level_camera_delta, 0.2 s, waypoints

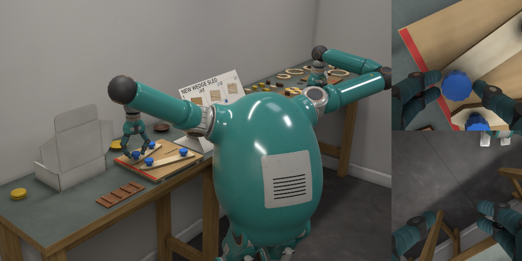R 544 697 1913, 0 100 0, -96 0 -28, 49, tips 0 -34 146, 12 32 147, -12 32 147. L -248 800 1620, 1 100 0, 92 0 38, 38, tips 0 28 146, 12 -27 147, -12 -27 147. Base. Camera 865, 0 40 92, 100 0 0

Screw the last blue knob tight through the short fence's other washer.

R500500501500500500499t500500500i500500500m500500500 L501499500500443500492t500496499i500503499m500504499 B500500500
